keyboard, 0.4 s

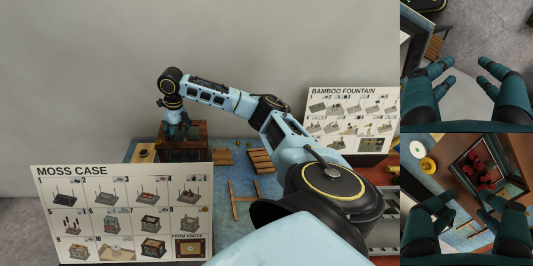R -87 418 428, -1 100 1, 60 0 80, 36, tips 18 -26 131, 19 26 131, -19 26 131, -19 -26 131. L -550 402 -23, 0 100 1, -84 0 -55, 36, tips 19 26 131, 19 -26 131, -19 -26 131, -19 26 131. Base. Head -39 44. Camera 654, 0 70 72, 100 0 0

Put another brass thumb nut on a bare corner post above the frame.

R> d102 f12 w45 q31 x1
